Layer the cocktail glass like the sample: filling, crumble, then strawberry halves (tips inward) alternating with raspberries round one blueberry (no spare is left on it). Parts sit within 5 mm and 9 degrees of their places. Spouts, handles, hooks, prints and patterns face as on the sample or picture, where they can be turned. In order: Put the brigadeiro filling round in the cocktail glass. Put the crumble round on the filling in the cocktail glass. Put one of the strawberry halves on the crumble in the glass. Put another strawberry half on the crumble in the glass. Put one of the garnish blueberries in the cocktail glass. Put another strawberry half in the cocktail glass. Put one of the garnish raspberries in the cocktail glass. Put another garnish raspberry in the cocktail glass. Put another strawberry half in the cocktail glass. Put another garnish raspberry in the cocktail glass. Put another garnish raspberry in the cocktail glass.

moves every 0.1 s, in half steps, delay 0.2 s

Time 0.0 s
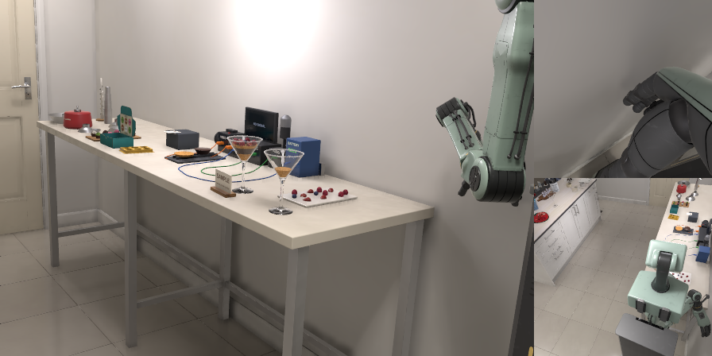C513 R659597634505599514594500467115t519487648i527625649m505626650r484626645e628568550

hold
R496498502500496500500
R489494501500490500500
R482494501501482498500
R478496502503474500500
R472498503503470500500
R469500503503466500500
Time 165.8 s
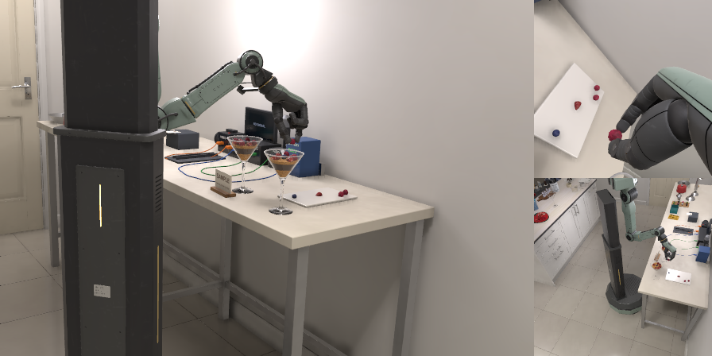C513 R520570676520594472584498554003t520541649i521573650m508552588r487548578e414560651

R473488455499464501500t499502499
R476492455499464501500
R478494458500466503500
R480496459500466503500t500501500
R481500461499466501500
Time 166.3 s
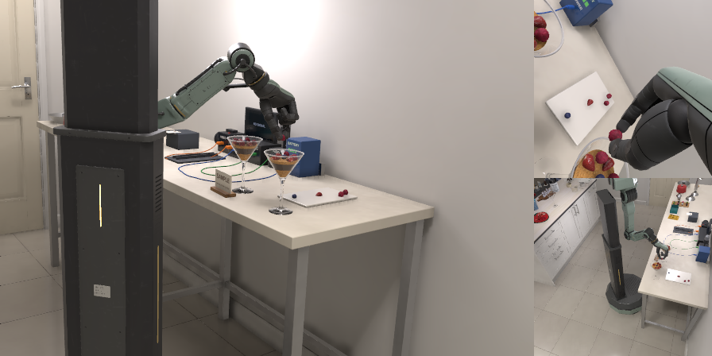C513 R512566663529594481560497580003t519541648i521573650m508552588r487548578e409560650

R484504464499470501500t501501500
R486510469500476503500
R491524478498484504500
R495532488498490504500
R497524497
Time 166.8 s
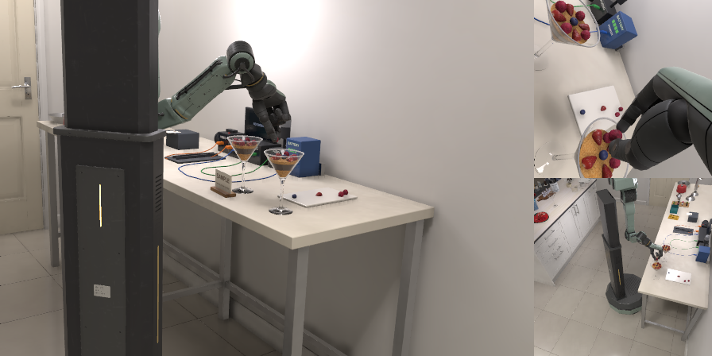C513 R507566654534594490534497594003t519541649i521573650m508552588r487548578e413560650

hold
R500500500
hold
hold
hold
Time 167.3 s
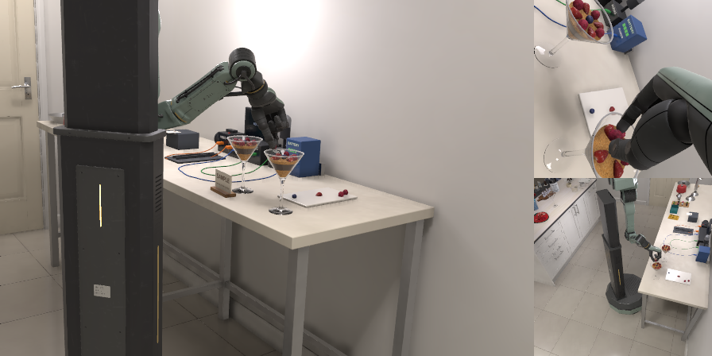C513 R506571652533594491530499595003t520541649i521573650m508552588r487548578e413560650

R500508500
R500518500
R500518500
R500514500t500501500
R500508500i500500501
Rt500499500i500501500
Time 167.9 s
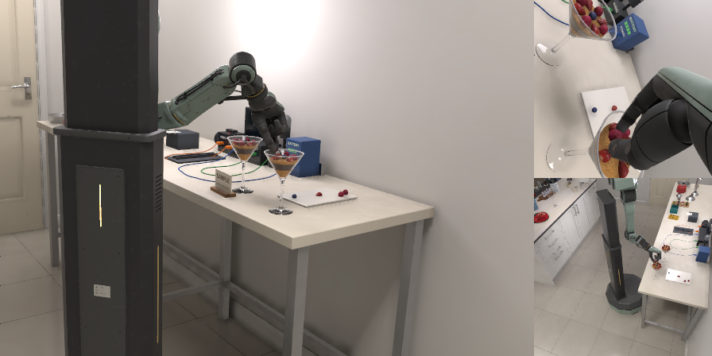C513 R506574652533594491530499595003t520541649i521573650m508552588r487548578e411560650

hold
Rt500498500i500501499
hold
Rt500497500i500501500m500500501r500500501
Rt500496500i499502501
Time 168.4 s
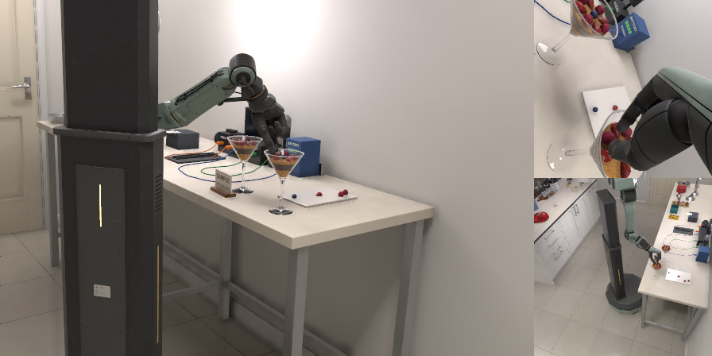C513 R506574652533594491530499595005t519540649i521574649m508552588r487548578e411560650

R500490500t500495500i499503501m500500502
R501476501r500500501
R512466511
R527464521500502500500m499500500
R549476537499504499500
R567492551500506497500
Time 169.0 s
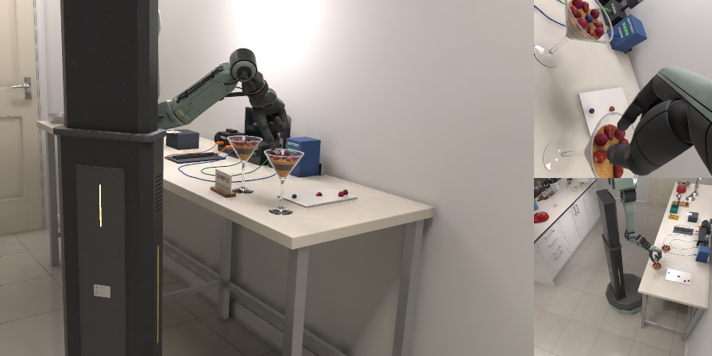C513 R507570653533594491530499595012t519534649i520578650m508552590r487548579e414560649

R574504560501506499500
R579512561
R580520560500500497500
R577528557
R573536555500496494500
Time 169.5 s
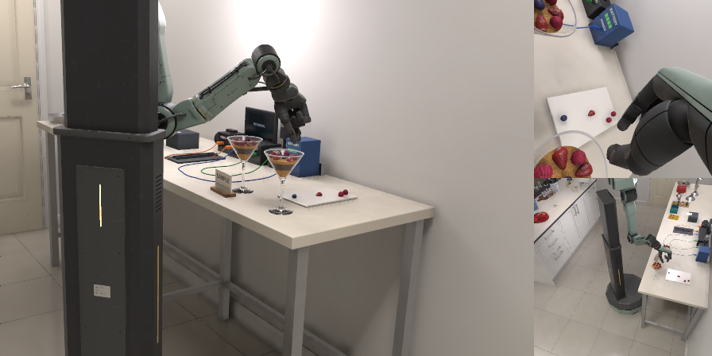C513 R525568667533594489534499594012t519534649i520578650m508552589r487548579e427558649

R572544554500492494500
R569550551500488494500
R568554549499486493500
R565558549499484490500
R562562549499484490500
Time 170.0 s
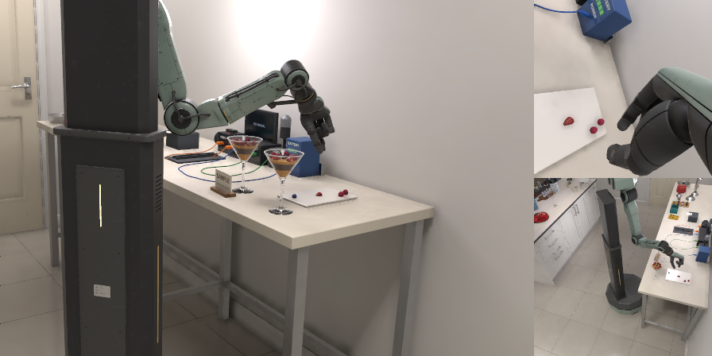C513 R545578682535593490529499596012t519534649i520578650m508552589r487548579e441555652

R555566550501482489500
R552566550499482487500
R546566545499484487500
R539564538499486487500
R524558524500490492500
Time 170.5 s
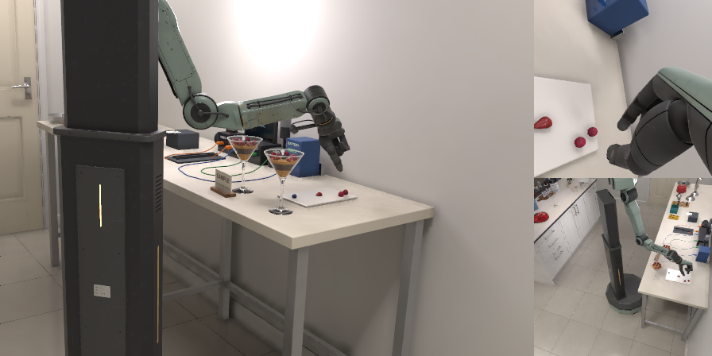C513 R562595696544590495514499599012t519534649i520578650m508552589r487548579e453550656

R511548509500496494500
R503528500
hold
R499502499
hold
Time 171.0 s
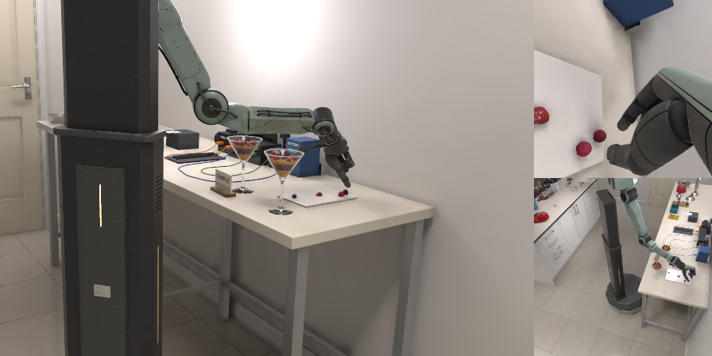C513 R569608702550587498506499600012t519534649i520578650m508552589r487548579e458547658

R500502500
R499514501
R497526503
R497528503
R499524501
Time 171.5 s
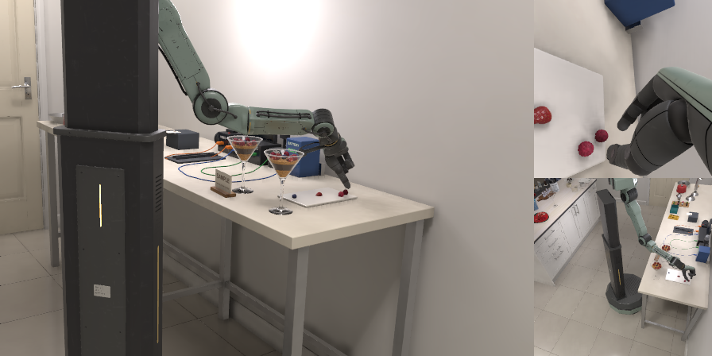C513 R569610702550587498507499600012t519534649i520578650m508552589r487548579e458547658

R499514501
R500504500
hold
Rt500502500i500497500
Rt500505500i501494500
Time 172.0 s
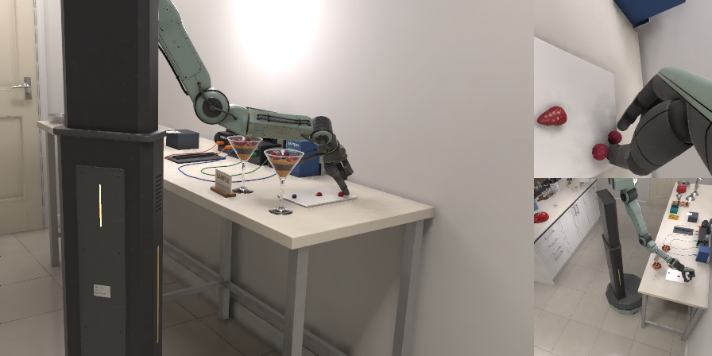C513 R568615703550587498506499600012t519534649i520578650m508552589r487548579e459547659

Rt500505500i501494500
Rt500505500i501494500
Rt500504500i500494500
Rt500501500i500498500
Ri500499499m500500499r500500499
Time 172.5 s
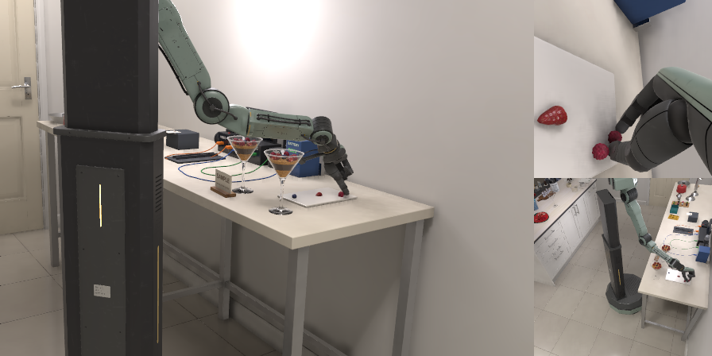C513 R568615703550587498506499600004t519539649i521572651m508552589r487548579e459547659

R500496500
R500488500m500500498
R500482500r500500499
R499476501
R500472500
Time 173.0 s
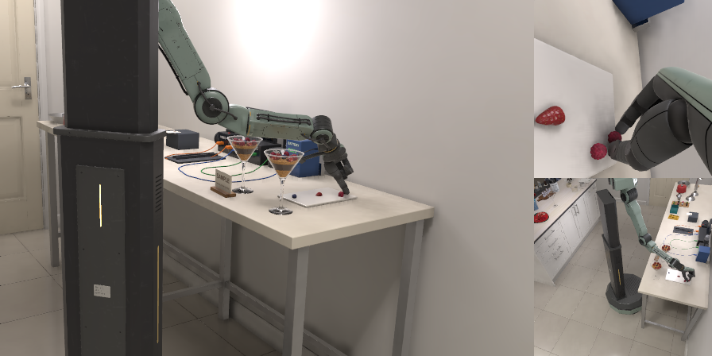C513 R568614702550587498507499600004t519539649i521571650m508552588r487548579e459547659

R500472500
R500482500
hold
hold
hold
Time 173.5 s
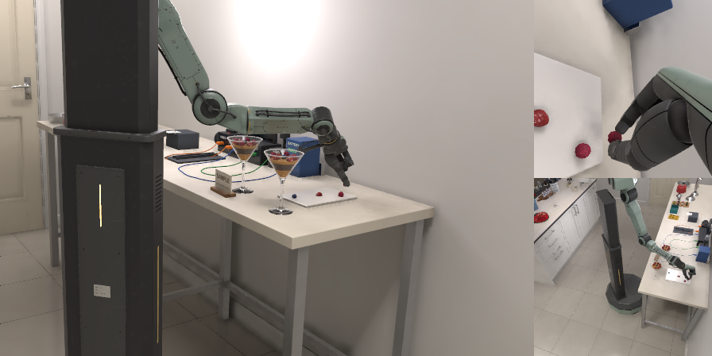C513 R568608703550587498507499600004t519539649i521571650m508552588r487548578e458548658

R497482497
R492464494500504500500
R481456488500512500500
R470452478500518500500
R459446469500526500500
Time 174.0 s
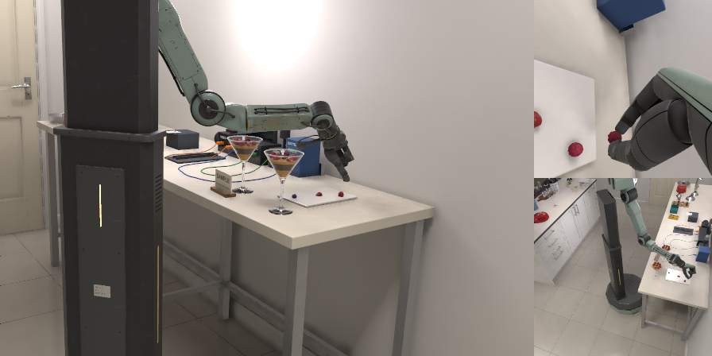C513 R567602701550587497509499600004t519539649i521571650m508552587r487548578e456549658

R453444462500530500500
R447442456500534500500
R445442450500536500500
R444444446499536501500
R444444443499536501500
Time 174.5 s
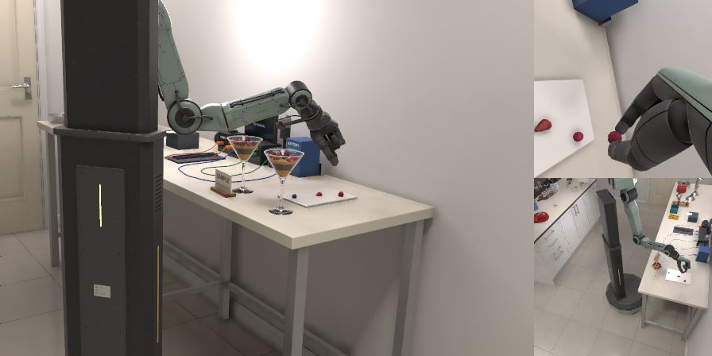C513 R555587691548586484535498594004t519539649i521571650m508552587r487548578e440555656

R443448439499536501500
R443452436499536501500
R443456433499536501500
R440462430497536500500
R439470428497536500500
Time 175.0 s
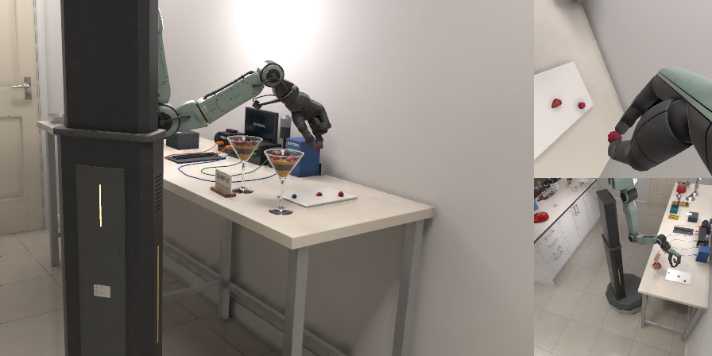C513 R538572674539587470564498577004t519539649i521571650m508552587r487548578e425559653

R439476428499536501500
R439482428499534501500
R443490430499532501500
R450500438499528501500
R459510448499524501500
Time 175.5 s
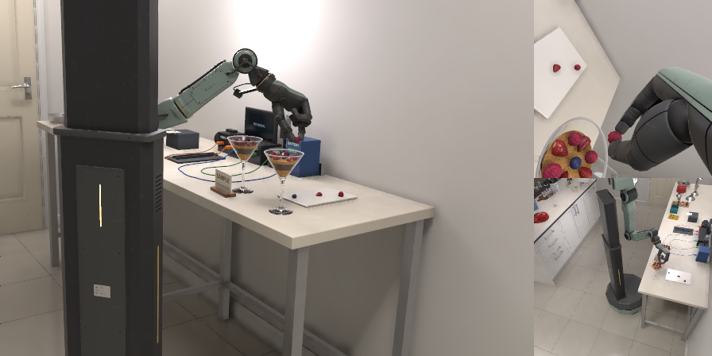C513 R521565654528587459585497552004t519539649i521571650m508552587r487548578e410560650

R474524467499516501500
R487534485499508501500
R496526496
R500508500497500500500
R500502500
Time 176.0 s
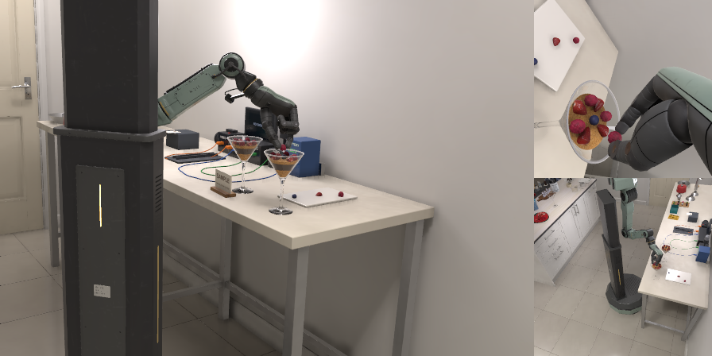C513 R513570644521587455592498538004t519539649i521571650m508552587r487548578e399559650

hold
hold
R500508500
R501516501
R501518501
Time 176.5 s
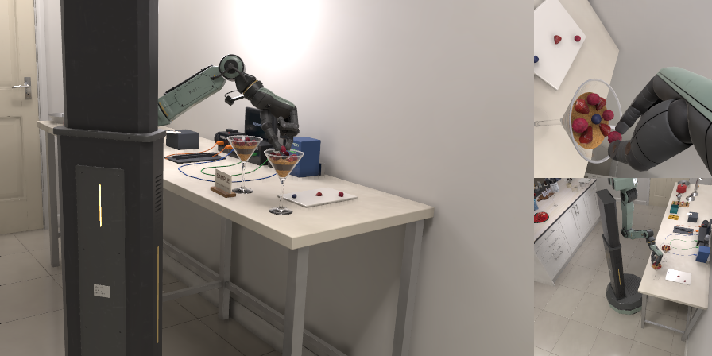C513 R513571644521586454592498538004t519539649i521571650m508552587r487548578e398559650

R500514500
R500508500
Rt500499500i500501500
hold
Rt500499500i500502500
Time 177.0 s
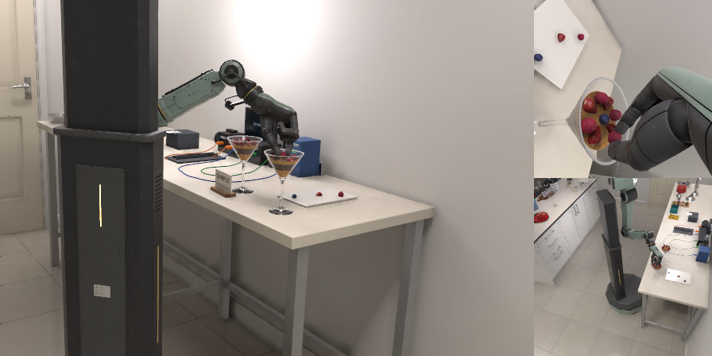C513 R513574644521586454592498538004t519539649i521571650m508552587r487548578e397559649

Rt500498500i500502500
Ri499504500m500500501r500500501
hold
Rm500500502r500500502
Rt501501500r500500501
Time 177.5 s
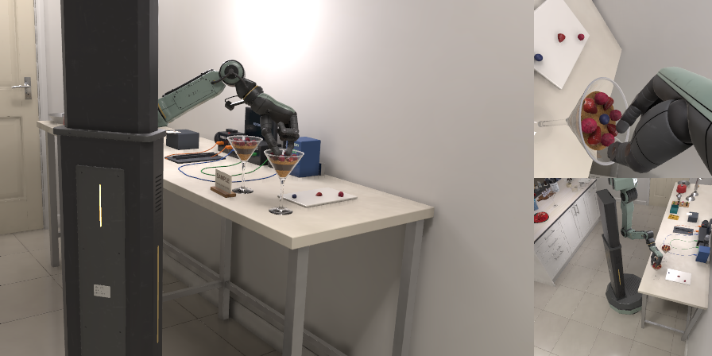C513 R513574644521586454592498538008t519536649i521574650m508553588r487548578e396559649

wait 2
R500488500t500497500i500503500
R499476501t500494500i499507500
R499464514t500491500i499510500
R498458531t500490500i499511500
R495456555t500489500i499511500
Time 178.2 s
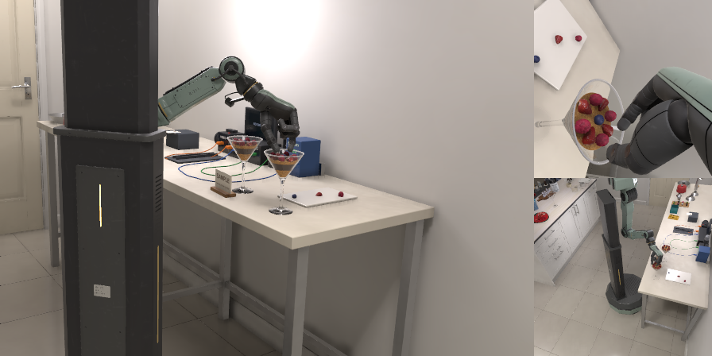C513 R513571644521586454592498539014t520533649i520579650m508553590r487548580e398559649

R494454572500500503500t500489500i499511500
R494454578
R494462572
R495482555i500501500
R497500535
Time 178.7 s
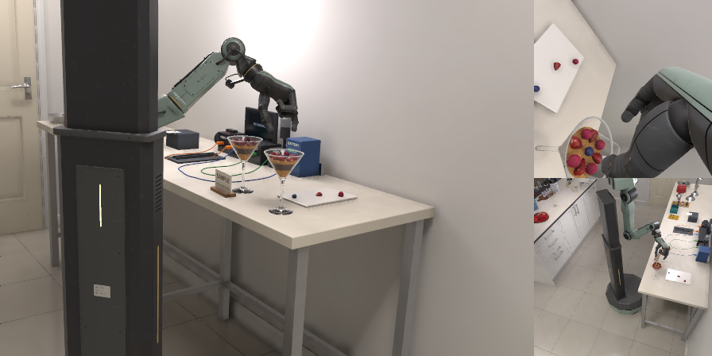C513 R511559661520586454592499539037t519518649i519595650m508553590r487548580e408560649

R498506515
hold
R500500500
hold
hold
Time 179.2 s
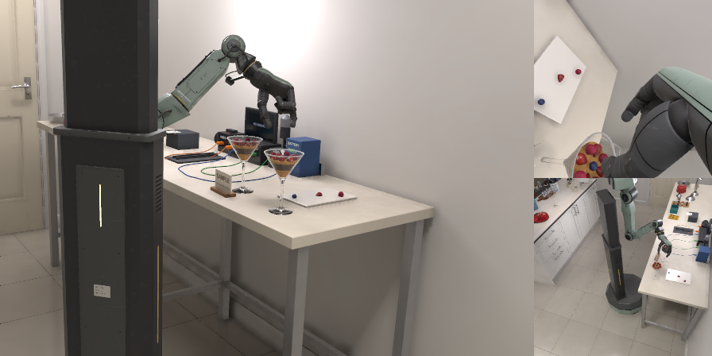C513 R511558668520586454592499538038t519517649i519595650m508553590r487548580e412560651

hold
hold
R500500500
hold
hold
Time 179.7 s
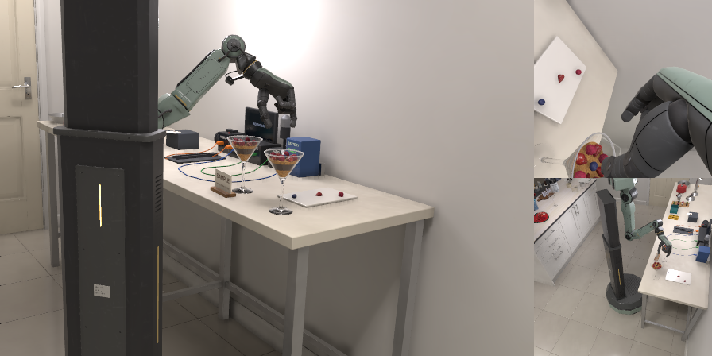C513 R511558668520587454592499539038t519517649i519595650m508553590r487548580e412560651

hold
hold
hold
hold
hold
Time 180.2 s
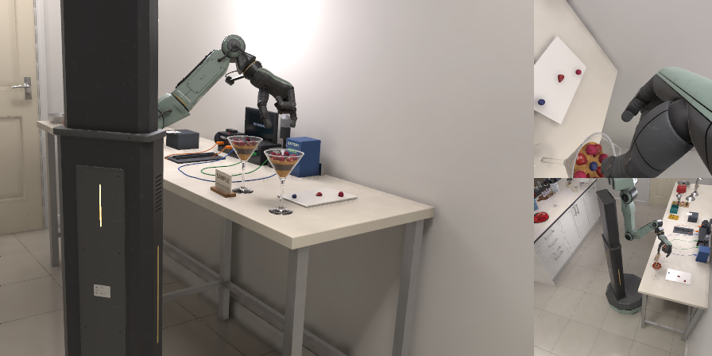C513 R511558668520587454592499539038t519517649i519595650m508553590r487548580e412560651

done
